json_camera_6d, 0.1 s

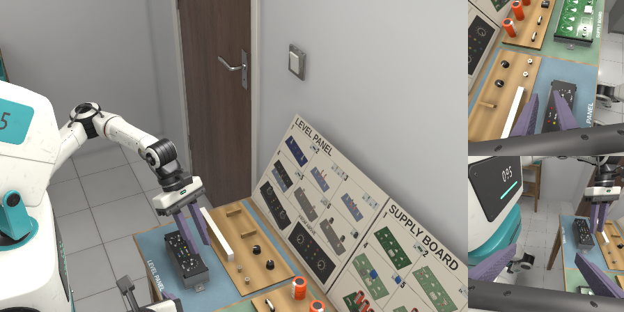R -207 312 1085, -28 8 96, 93 -23 30, 128. L -87 228 1360, 35 91 23, -69 42 -59, 33. Camera 1056, -2 -82 -58
{"right": {"position": [-0.207, 0.312, 1.085], "rotation": [-0.249, -0.968, 0.011, 0.926, -0.235, 0.295], "gripper": 0.128}, "left": {"position": [-0.087, 0.228, 1.360], "rotation": [0.631, -0.052, -0.774, -0.690, 0.419, -0.590], "gripper": 0.033}}

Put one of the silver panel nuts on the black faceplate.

{"right": {"position": [-0.207, 0.311, 1.085], "rotation": [-0.248, -0.969, 0.011, 0.926, -0.234, 0.295], "gripper": 0.128}, "left": {"position": [-0.048, 0.236, 1.355], "rotation": [0.883, -0.092, -0.460, -0.344, 0.539, -0.769], "gripper": 0.018}}
